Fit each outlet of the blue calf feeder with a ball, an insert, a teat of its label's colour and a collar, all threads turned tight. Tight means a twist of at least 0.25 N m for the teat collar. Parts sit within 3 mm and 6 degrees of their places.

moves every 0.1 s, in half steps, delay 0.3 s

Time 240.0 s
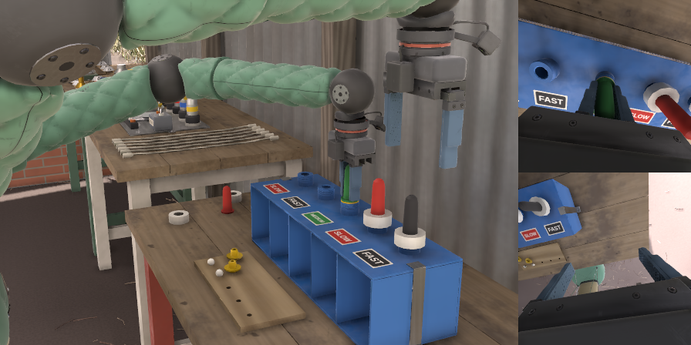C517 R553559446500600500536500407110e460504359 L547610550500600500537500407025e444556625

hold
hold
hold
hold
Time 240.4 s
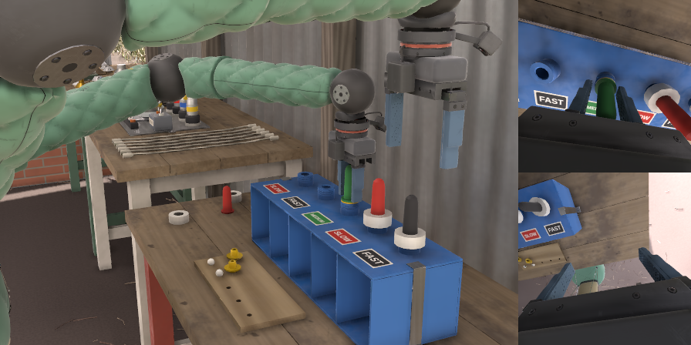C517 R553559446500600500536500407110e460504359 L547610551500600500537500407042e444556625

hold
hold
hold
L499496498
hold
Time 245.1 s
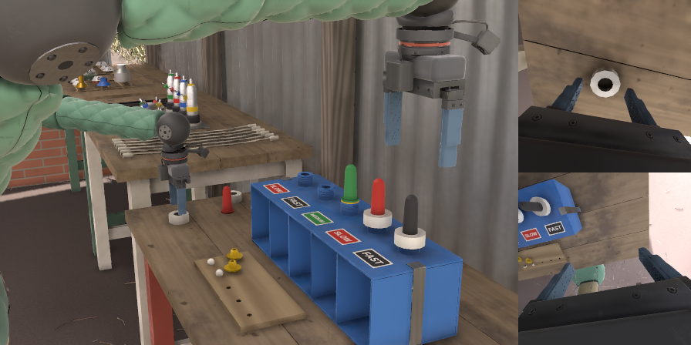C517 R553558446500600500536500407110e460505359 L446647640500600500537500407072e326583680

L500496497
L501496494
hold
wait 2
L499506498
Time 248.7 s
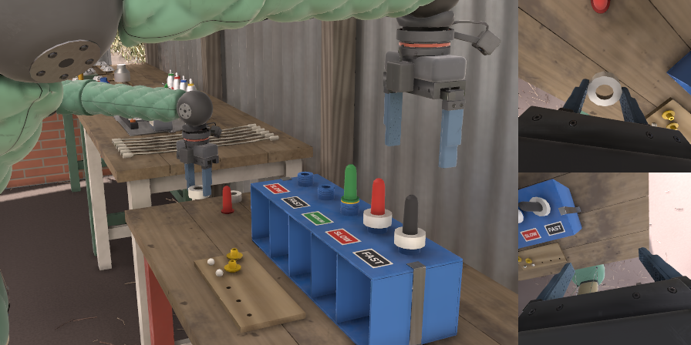C517 R553559446500600500536500407110e460504359 L465628623499600500574500432052e352574679

L564436440500474500500e597462473
L568442437500472500500e598462469
L569452433500472500500e603466462
L572458433500474500500e596466460
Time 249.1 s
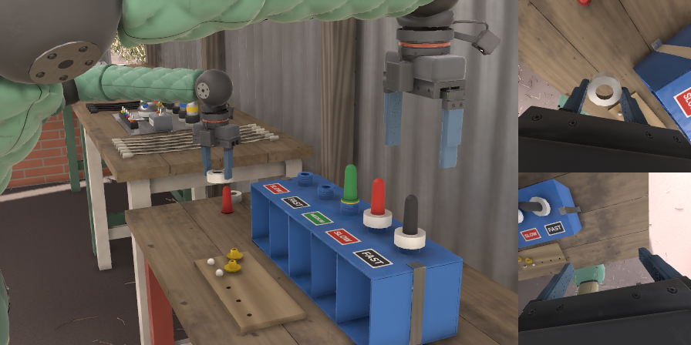C517 R553559446500600500536500407110e460504359 L479614611500600500586500449052e370565675

L577460430499472498500
L575460431500472497500
L572462431502474499500
L572462433500474500500e591468441
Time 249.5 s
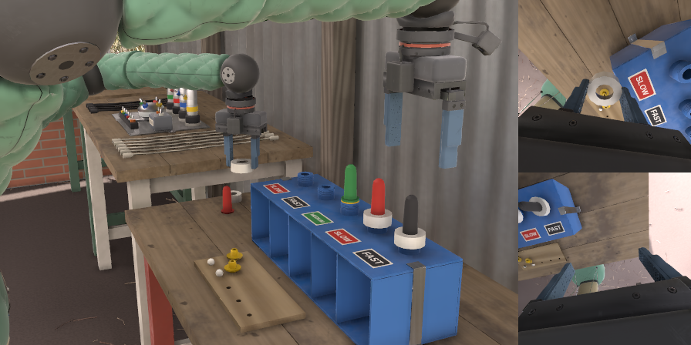C517 R553559446500600500536500407110e460504359 L495605597500600500595500467052e390556667

L572462433499472498500
L574460432499472498500
L574462432500474497500
L574462432502474499500e586478425
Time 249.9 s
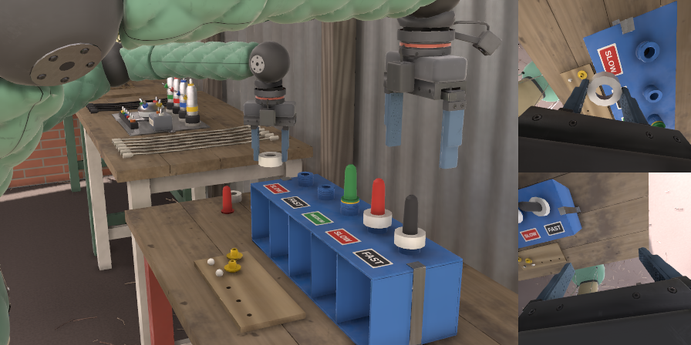C517 R553559446500600500536500407110e460504359 L511597582499600500599501487052e408549655

L575460431500472500500e584476419
L574462432499472498500e580478417
L572472433500472497500e575490418
L568482437500472497500e571494419
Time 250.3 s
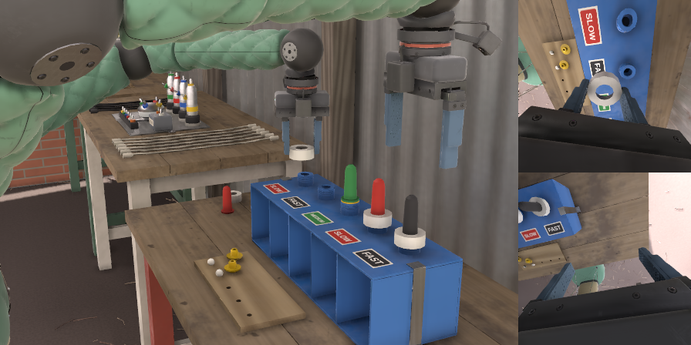C517 R553559446500600500536500407110e460504359 L527589567499600500600501507052e425543640

L557492446499474498500e562500427
L547498456499474498500
L528508474502474499500
L513512487502474499500
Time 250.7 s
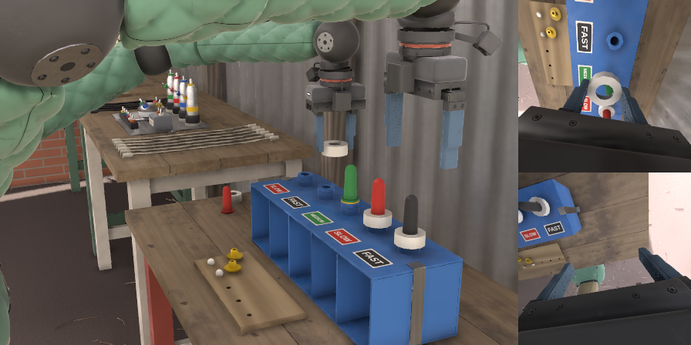C517 R553559446500600500536500407110e460504359 L542586554499600500596501527052e437540625

L502508496499484498500
L498500501499494498500
hold
hold
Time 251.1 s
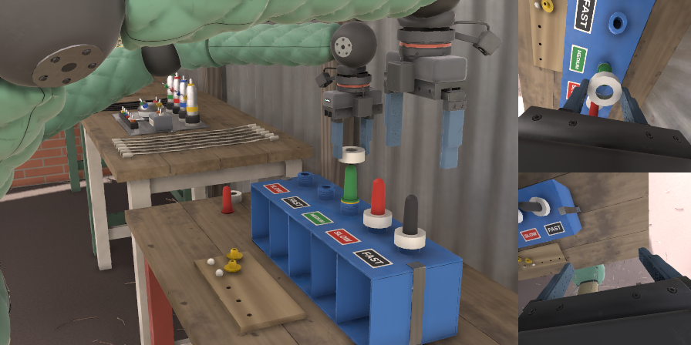C517 R553559446500600500536500407110e460504359 L547588550500600500590500543052e441540620

L497498500
hold
L494498502
L494498505
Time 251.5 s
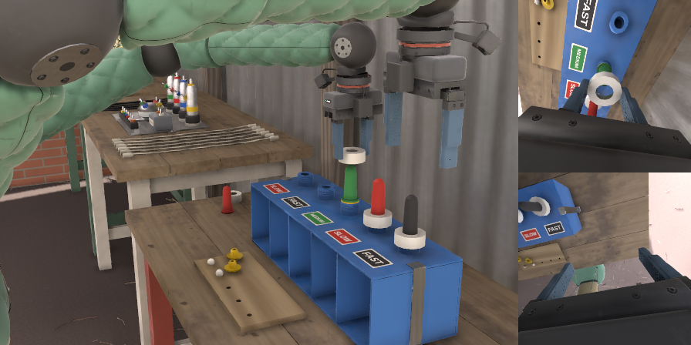C517 R553559446500600500536500407110e460504359 L547588550500600500590500543052e441540620

hold
hold
hold
L497510500
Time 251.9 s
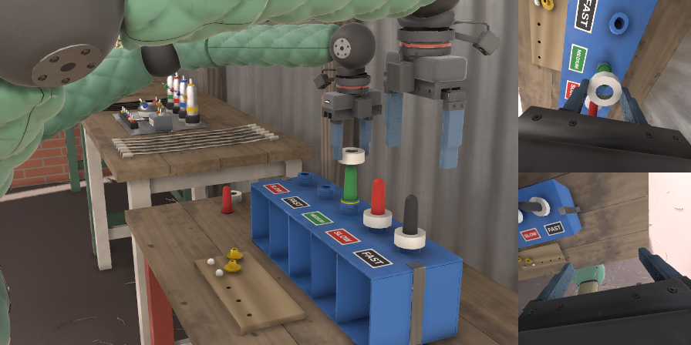C517 R553559446500600500536500407110e460504359 L547588550500600500590500543052e441540621

L497522500
L496540501
L496550501e516528497
L497558503e516530497
L498554501
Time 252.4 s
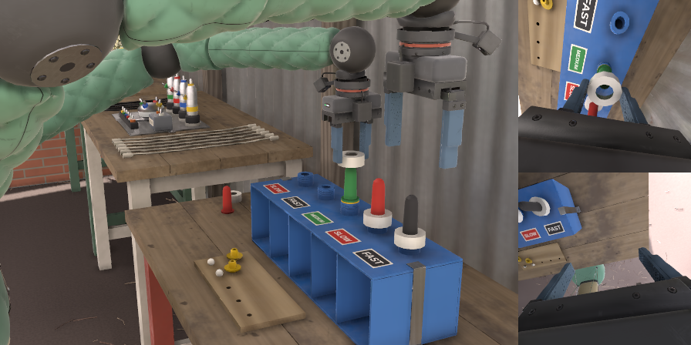C517 R553559446500600500536500407110e460504359 L547592550500600500590500543052e441543622

L497546500
L496534501
L497524503
L497518503
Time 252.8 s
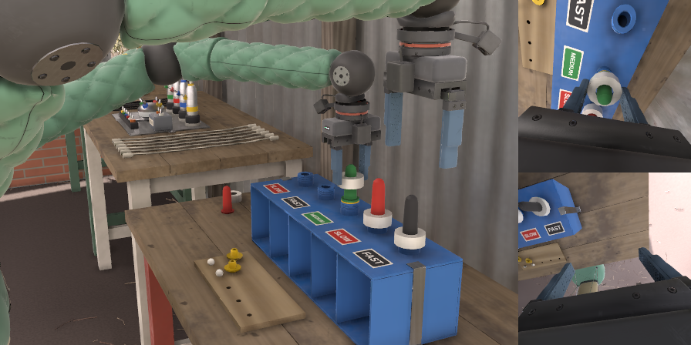C517 R553559446500600500536500407110e460504359 L547604550500600500590500543052e442547623

L498514501
L498510501
hold
hold
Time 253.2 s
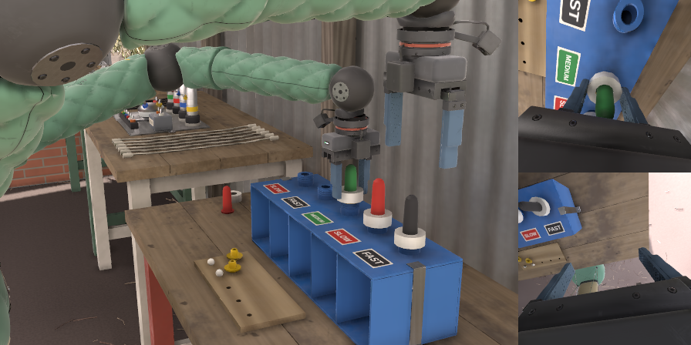C517 R553559446500600500536500407110e460504359 L547610550500600500590500543052e443550624

L496504501500546500500e512518493
L496504501500592500500
L496504501500614500500e515534496
L497504500500616500500
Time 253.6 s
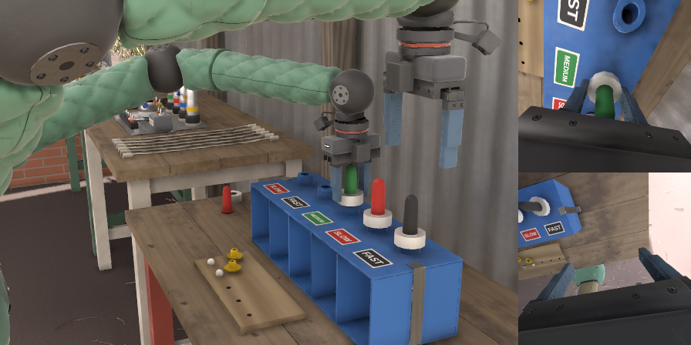C517 R553559446500600500536500407110e460504359 L547610550500600500591500541052e443551624

L497504500500614500500e513530494
L497504500500616500500
L497504500500616500500
L497504500500618500500e513530494
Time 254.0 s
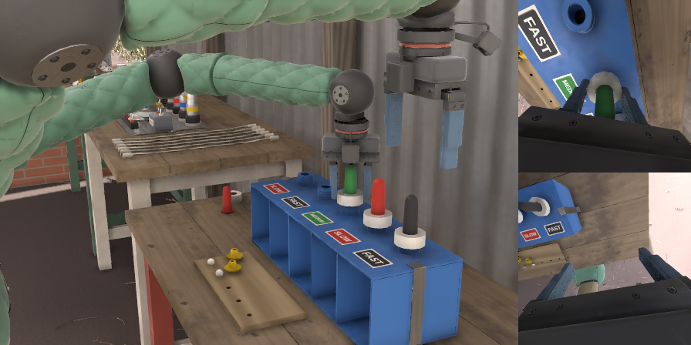C517 R553559446500600500536500407110e460504359 L547610550500600500596500472052e443554625

L497504500500616500500
L496504501500616500500e513530494
L496504501500616500500
L496504501500616500500e514524491
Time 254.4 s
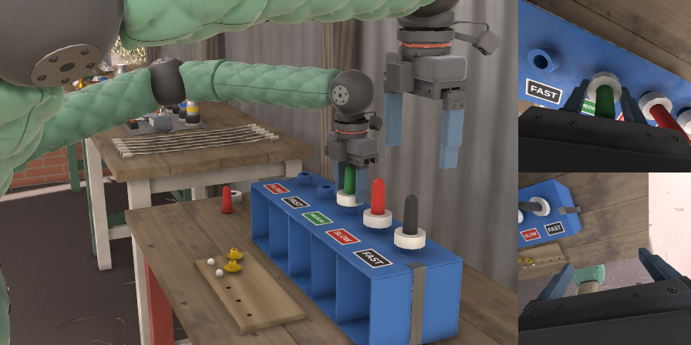C517 R553559446500600500536500407110e460504359 L547610550501600500534500406052e444559626

L497504500501618502500
L497502500500614500500e512522490
L497502500500614500500
L496502501500616500500e512526493
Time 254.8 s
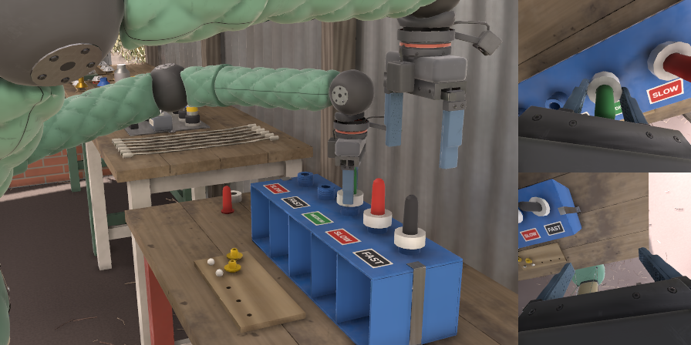C517 R553559446500600500536500407110e460504359 L547611550500600500453500412052e445563626

L496502501500616500500
L496500501500616500500e511520491
L496500501500618500500
L496500501500616500500e510516490
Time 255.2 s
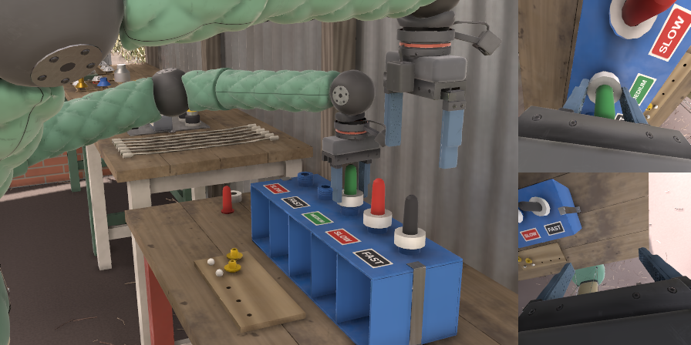C517 R553559446500600500536500407110e460503359 L547611550500600500403500474052e446566626

L496500501500614500500
L496498501500616500500e511520491
L496498501500618500500
L496498501500616500500e510514490
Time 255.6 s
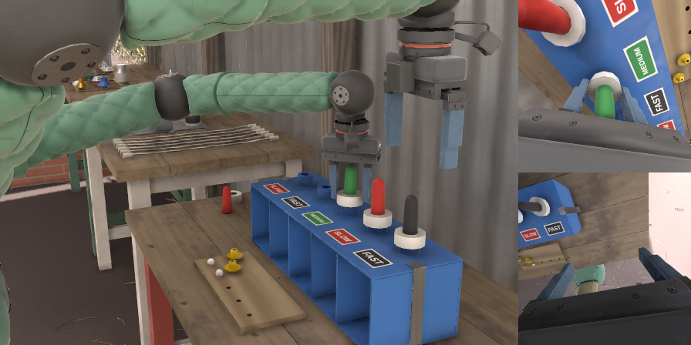C517 R553559446500600500536500407110e459504359 L547611550500600500416500555052e446568626

L496498501500614500500
L496498501500612500500e510514490
L496498501500592500500
L496498501500566500511
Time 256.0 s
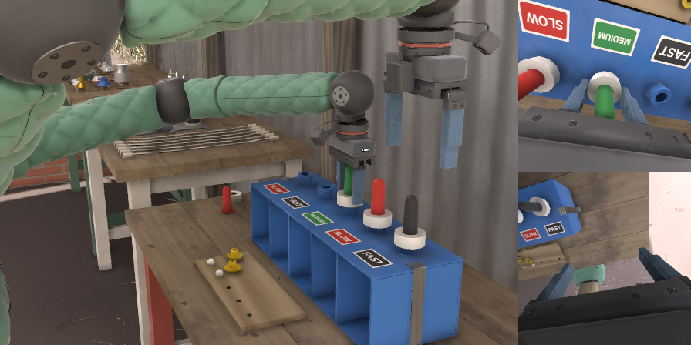C517 R553559446500600500536500407110e459504359 L547611550500600500485500599052e446570626

L496498501500538500500
L496498501500516500500
hold
hold
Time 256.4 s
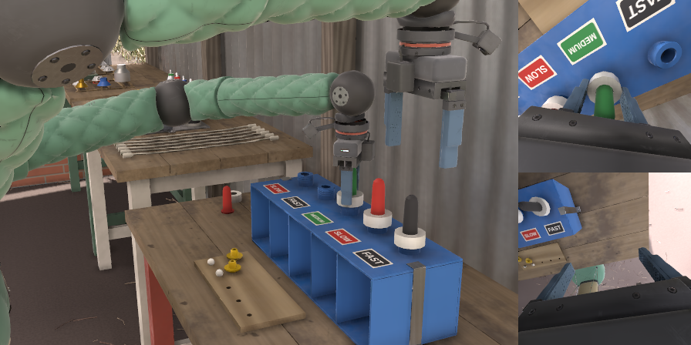C517 R553559446500600500536500407110e459504359 L547611550500600500540500592052e446572626

hold
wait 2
L498496501500454500500e507498489
L498496501500408500500
L497496500500386500500e508500491
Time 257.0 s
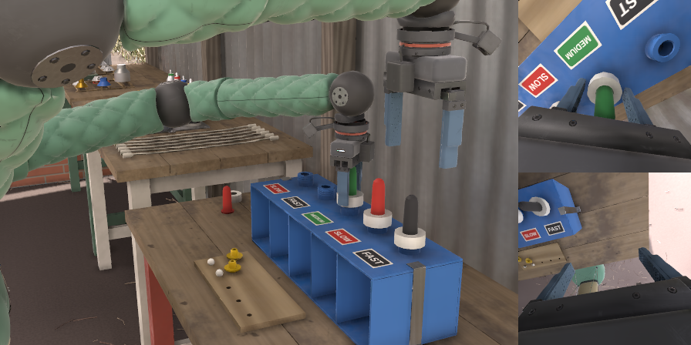C517 R553559446500600500536500407110e459504359 L546611550500600500547500589063e446572626

L497498500500386500500
L498498501500384500500e505494491
L497500503500386500500
L497494503502388499500
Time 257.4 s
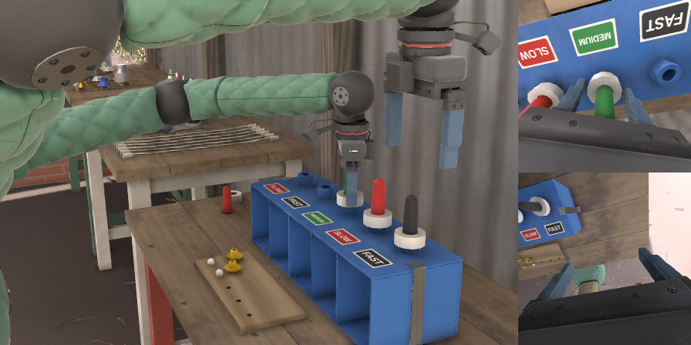C517 R553558446500600500536500407110e460503359 L547611550499600500485500599063e446570626

L497494500500386500500e505492491
L497496500500384500500
L497496500500388500500
L497498500500388500500e507496489
